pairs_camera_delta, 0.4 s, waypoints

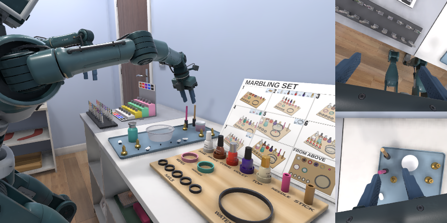R 105 -56 995, 29 81 51, 73 16 -67, 41. L -409 -180 1081, 2 97 24, 67 16 -72, 110. Base. Camera 335, -1 -97 -23

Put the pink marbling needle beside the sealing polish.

R: position x=-10 y=+3 z=+33 rotation rx=+0.6 ry=-1.1 rz=-0.8 | L: position x=+0 y=+0 z=+0 | base forward=+0 left=+0 turn_left=+0.0
